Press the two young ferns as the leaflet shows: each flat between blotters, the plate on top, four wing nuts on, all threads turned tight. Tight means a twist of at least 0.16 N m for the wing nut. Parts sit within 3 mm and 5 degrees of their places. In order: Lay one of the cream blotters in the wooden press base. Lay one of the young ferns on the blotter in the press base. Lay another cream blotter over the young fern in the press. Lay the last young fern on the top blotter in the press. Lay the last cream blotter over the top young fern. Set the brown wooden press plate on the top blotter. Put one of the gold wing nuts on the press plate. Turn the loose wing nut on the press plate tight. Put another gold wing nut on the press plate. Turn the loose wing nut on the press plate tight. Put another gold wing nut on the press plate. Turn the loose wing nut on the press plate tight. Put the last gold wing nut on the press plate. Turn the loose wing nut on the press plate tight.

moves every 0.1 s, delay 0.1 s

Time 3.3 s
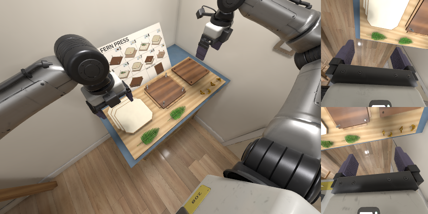C562 R551574356500600500576500565094e621549320 L462582295500600500576500565094e408546234

hold
B500500495
B499500482
B499500466
B498500451
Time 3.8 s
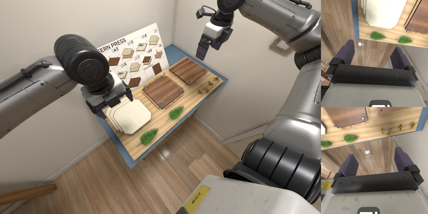C562 R551574356500600500576500565094e619549322 L462582295500600500576500565094e407546232

B498500439
B498500433
B498500432
B498499437
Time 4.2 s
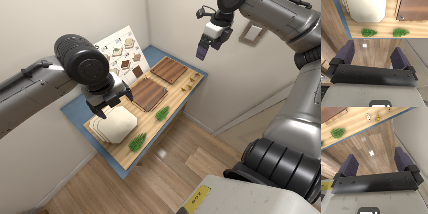C562 R551574356500600500576500565094e621549320 L462582295500600500576500565094e408546234

B498499445
B499500459
B499500476
hold
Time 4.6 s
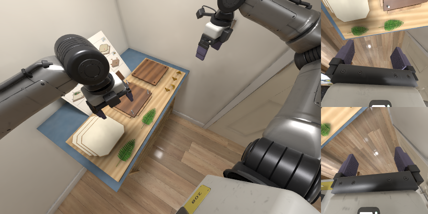C562 R551574356500600500576500565094e621549320 L462582295500600500576500565094e408546234

hold
R487507494500499500460 L494506496500499500460 B500500500
R472515488500497500460e487496509 L488513492500497500460
R458522482500496500460e478490513 L481519487500496500460
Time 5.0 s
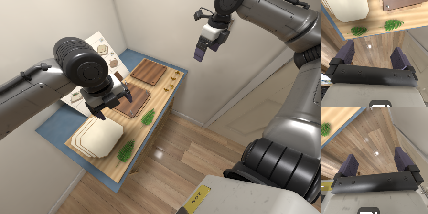C562 R543578353500600500575500567094e619548322 L459585293500600500574500567084e405547232

R450526479500496500500e471484515 L477522485500496500460
R446528478500495500460e464486518 L476524484500495500460
R446528477500495501460e459490519 L477525485500495500460
R446529477500495501460 L477525484500495500460
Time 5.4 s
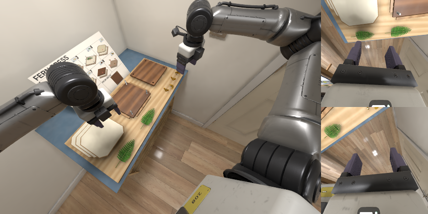C562 R523588344500600500570499571064e604542329 L450594287500600500570500571053e398553224

R446528477500495501460 L476525484500495500460
R446527477500495501460 L476524484500495500460
R446527477500495501460e443494512 L476524485500495500465
R446528478500494500463e439495509 L476524484500495500500
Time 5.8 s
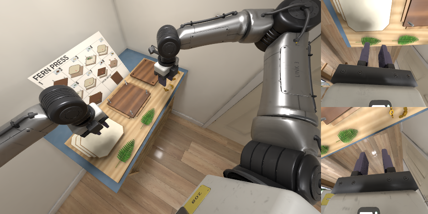C562 R497602333500600500564500577023e581539336 L438606279500600500564500577012e391559214

R446528478500495500500 L477524484500495500500
R446528478500495501500 L476524484500495500500
R445528477500495501500 L476525484500495500500
R445528478500495501500e439511496 L477525484500495500500
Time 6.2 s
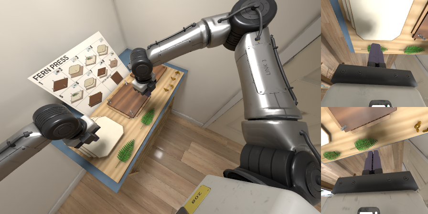C562 R478612325500600500559500581000e554541338 L429615273500600500559500581000e386566204

R445528478500495501500e438512491 L477525484500495500500
R446527478500495501500 L476524485500495500500
R446528478501495500500 L476524484500495500500
R446528478501495500500 L476524484500495500500e495507477
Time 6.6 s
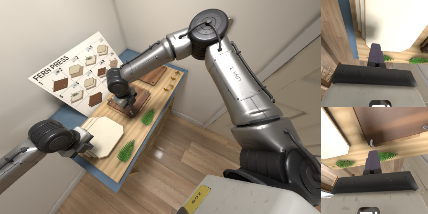C562 R452626314501600500552500585000e528549333 L418627265500600500552500586000e383571193

R448527479500495501500 L477524485500495500500
R459521484500496501500e462519481 L482518489500496500500
R473514490e474511485 L489512492500498500500
R487507497501499501500 L496506497
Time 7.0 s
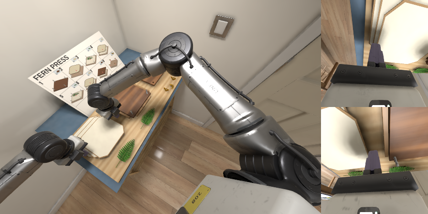C562 R437634307500600500548500588000e511557325 L411634261500600500548500588000e382574186

R496502500 L499502499
hold
hold
hold
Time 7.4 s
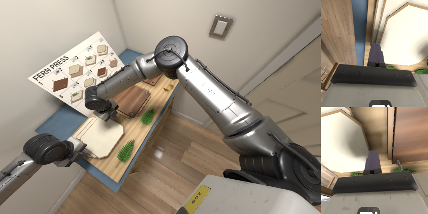C562 R436635307500600500547500588000e510558324 L411635261500600500548500588000e382574186

hold
R500511500 L500511500
R500521500 L500521500
R500519499 L501519499
R500509499 L501510500
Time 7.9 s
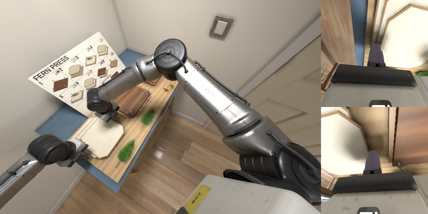C562 R436640307500600500548500588000e509562324 L411640261500600500548500588000e382577186

R498503498 L501503503
R497501497 L502501505
R497500495 L503500505
R498500495 L503500505
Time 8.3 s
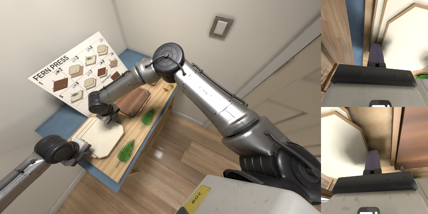C562 R435641306500600501548499588000e508562323 L412641262500600500548500588000e383578188

R498500494 L503500505
hold
hold
hold
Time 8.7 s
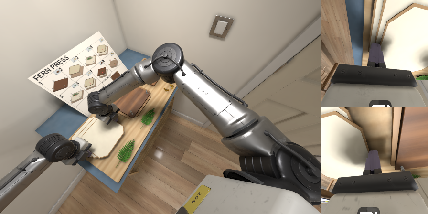C562 R435641306500600501548499588000e508562323 L412641262499600499548501588000e383578188

R498495495 L503495505
R499489497 L504489507
R502483504 L507483514
R505480512e510487506 L511479522
R510480522e515487509 L515479533
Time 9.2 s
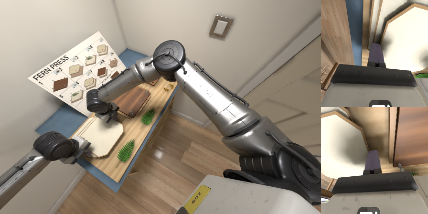C562 R437637309500600502548498588000e511558325 L413637265499600499547502588000e383575192

R513483530 L519483540
R516489536 L522488546
R518493540 L524492550e518496548
R520497543 L525495553
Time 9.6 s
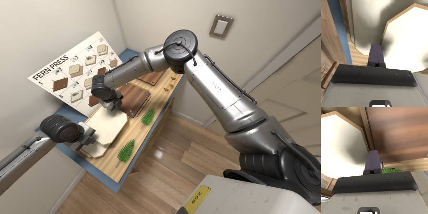C562 R445630327500600502548498588000e521556331 L421631283500600498547502588000e388574209

R520499545 L525497555
R520500545e520506510 L526499555
R520500545e518505508 L527499555
R520499545e515505507 L527498555
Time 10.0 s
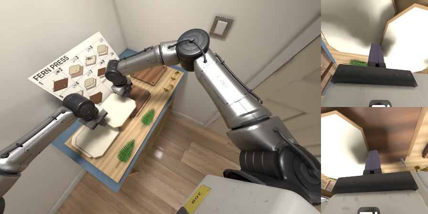C562 R454630348500600501548499588000e531558335 L430631304500600498547502588000e400575229

R519500543e513508506 L525498553
R514500533e508507504 L521498542
R508500520e503505502 L515499529
R502500506 L509498516
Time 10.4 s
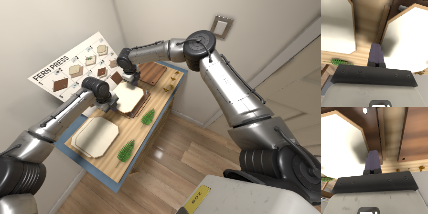C562 R461630363500600501548499588000e535561337 L437631319500600498548502588000e413576243

L505498508
R497500495
hold
hold
R496503495 L503500504502499500500
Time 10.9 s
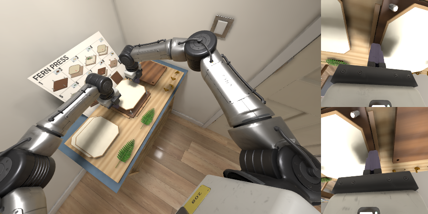C562 R462630365500600502548498588000e535560337 L438631321500600498548502588000e415575244

R495506495498499501500 L503503504
R495513494 L503510503501500500500
R496518494498499501500 L503517503501500500500
R497521494 L504521504
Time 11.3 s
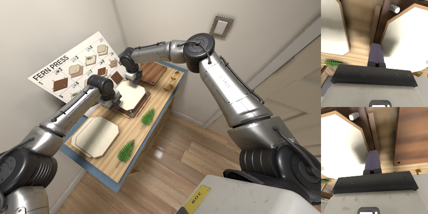C562 R462636366500600501548499588000e535564337 L438636321499600498547503588000e416578245

R497521494498499501500 L504520504
R496516494 L504514504
R496510494 L503509504
R496504495 L503503504
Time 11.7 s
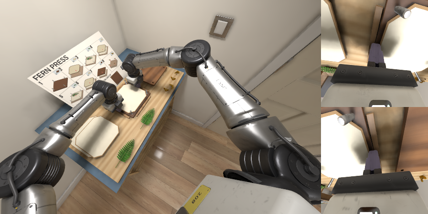C562 R462642366499600501548499588000e534568337 L438642321499600497547503588000e417582245

R496502495
hold
hold
R499500498 L500499500
R501499501498499500540 L497498496e492495494
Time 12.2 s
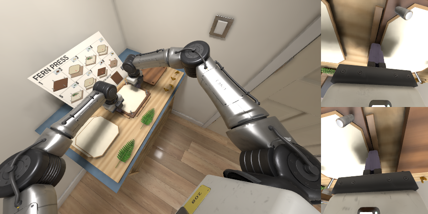C562 R462642366499600501547500588000e534568337 L438642321499600498547502588000e416582244

R502492501499498500540 L495493494
R503484497499496500540e507486501 L493488491
R505476486500489500540 L488487481
R508473474500480500540 L482490469
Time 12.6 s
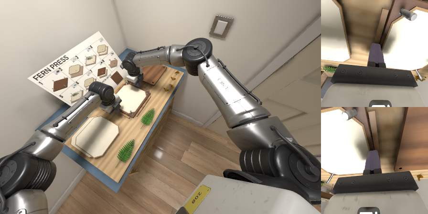C562 R464635362499600500536500593009e536564337 L434638315499600499547501588000e410579240

R511478460500471500540 L476494456
R514486451500464500540e523483504 L472497449
R516493446500459500540e520486503 L470498447e464494450
R517497445500457499540e516490502 L470499446500500499500e468494448
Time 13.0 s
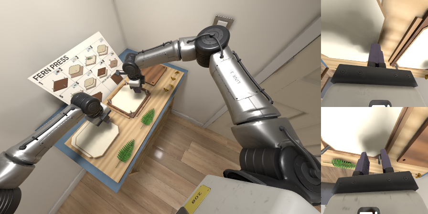C562 R470629341499600500483499599045e546556340 L422636294499600500547500588000e395577221

R517500444500457499534e512494501 L471499447e473495446
R517502443499457499500e508496501 L470500446e476497445
R517504443499457500500e503498500 L471499447e480496444
R516507446500459500500e498499500 L472499449500501500500e484496446
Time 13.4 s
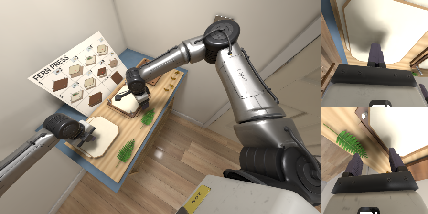C562 R476630321499600500434500575075e550554340 L411636274500600500547500588000e385575198

R513508458500468499500 L477499460
R508506472499479499500 L485499473
R504503488499489500500 L493500488
R502501497500497500500
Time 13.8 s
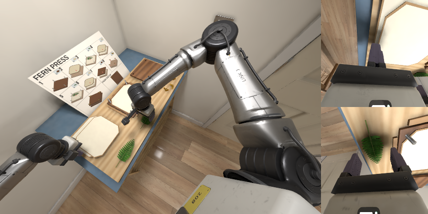C562 R480632307500600500412500547075e548555340 L404635261500600501548500588000e382574184

L500500501
hold
R499502500
R501510500
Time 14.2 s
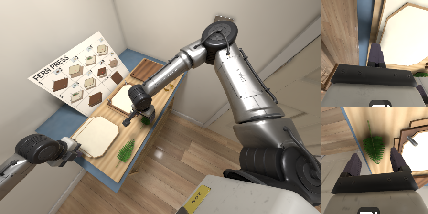C562 R480633307500600500412500548075e548555340 L404635261500600500548500588000e382574184

R503519500
R502523499
R501522499
R500516500
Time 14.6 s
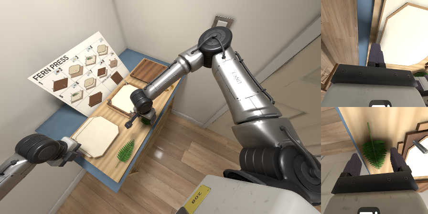C562 R481641307500600500412500548075e547560340 L404635261500600500548500588000e382574184

R500510501 L500500500
hold
hold
R500500500500500500479
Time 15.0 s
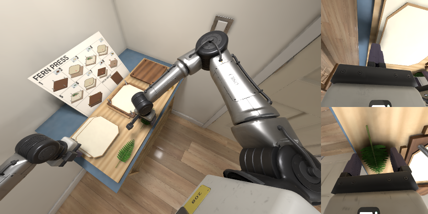C562 R481644307500600500412500548075e546562340 L404635261500600500548500588000e382574184

hold
hold
hold
hold
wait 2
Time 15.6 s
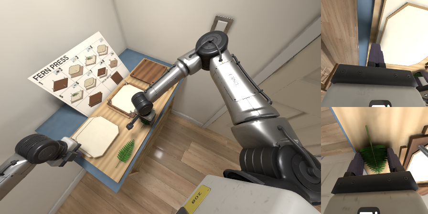C562 R481644307500600500412500548060e546562340 L404635261500600500548500588000e382574184

hold
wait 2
R499492500e501492500
R498484502e501487499
R493476507
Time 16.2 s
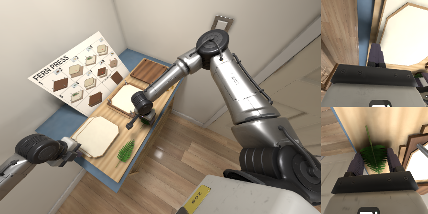C562 R480641308500600500412500548060e547559340 L404635261500600500548500588000e382574184

R488471514
R480473522
R473479528
R469488532e484496496
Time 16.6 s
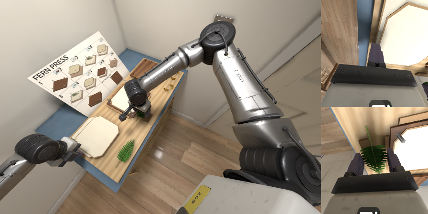C562 R471629318500600500412500548060e545554339 L404635261500600500548500588000e382574184

R467494535
R466499537
R467503536
R469511533
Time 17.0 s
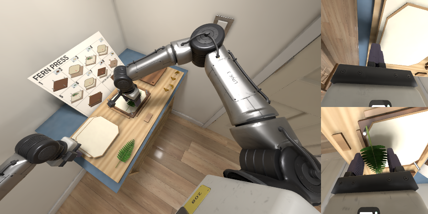C562 R458629331500600499412501548060e536557337 L404635261500600500548500588000e382574184

R473518528e473516492
R481519520
R488515513
R495510506
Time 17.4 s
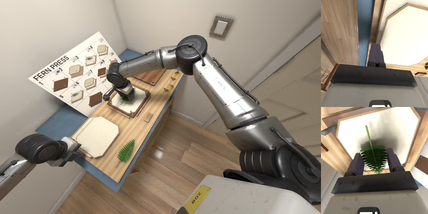C562 R450636341500600500412500548060e527564334 L404636261500600500548500588000e382574184

hold
hold
hold
R500507501
R500514501
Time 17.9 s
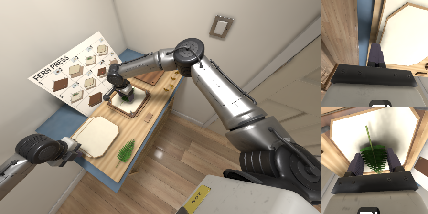C562 R449637341500600500412500548060e526565334 L404636261500600500548500588000e382574184

R500514500
R500508500
R500504500
hold
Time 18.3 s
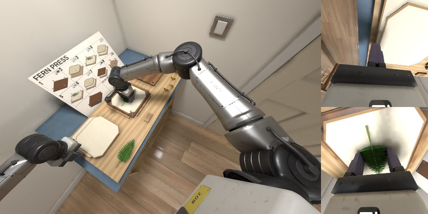C562 R449642341500600500412500548060e526568334 L404636261500600500548500588000e382574184

hold
hold
R500500500500500500513
hold
hold
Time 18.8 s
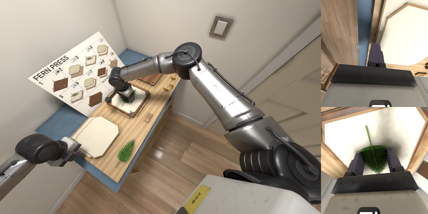C562 R449642341500600500412500548070e526568334 L404636261500600500548500588000e382574184

hold
hold
hold
R500497499500501500460
R499492498500502500460
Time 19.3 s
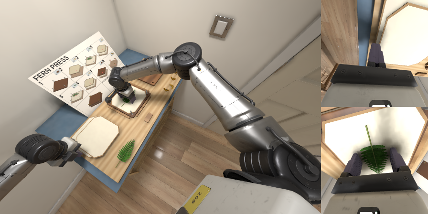C562 R449641341500600500413500549073e526568334 L404636261500600500548500588000e382574184

R496488494500508500460
R492488487500518500500e493488496
R487491479500528500460
R484495473500535500460
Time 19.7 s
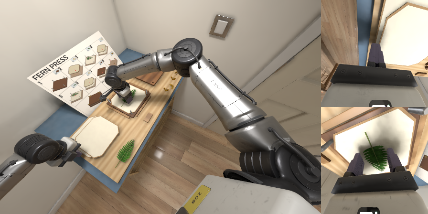C562 R446635336500600500427500569053e523562332 L404634261500600500548500588000e382573184

R483497470500539500460
R482499469500541500460e480495489
R482499469500541500466e480494488
R482499469500541500500e480495487
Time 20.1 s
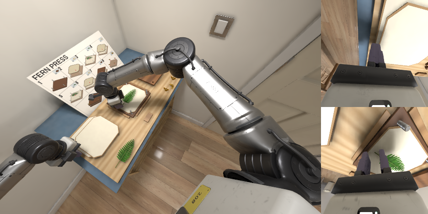C562 R438636323500600500478500598017e515561328 L404635261500600500548500588000e382574184

R482500469500541500500e479494485
R482499469500542500500
R484498474500536500500
R489499481499526500500
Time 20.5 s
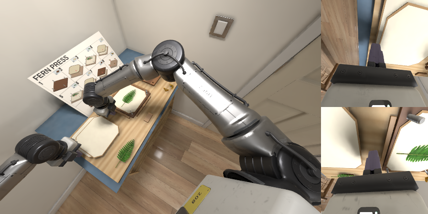C562 R431636310500600501535499594000e506560321 L404635261500600500548500588000e382574184

R494499489499515500500
R498500496500506500500
hold
hold
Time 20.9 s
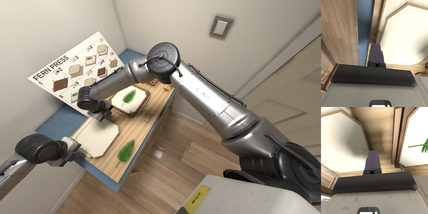C562 R429635307500600500548500588000e504560320 L404635261500600500548500588000e382574184

hold
R500511500 L500511500
R500521500e497510498 L500521500
R500519499 L501519499
R500509500 L500510500
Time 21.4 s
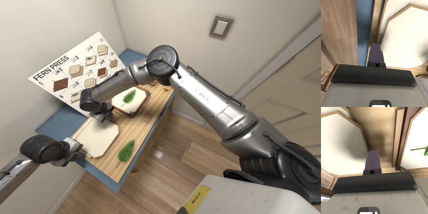C562 R429642307500600500547500588000e503563319 L404642261500600500548500588000e382577185

R498503499 L500504503
R497501497 L502501505
R497500494 L503499505
R498500494 L503500504
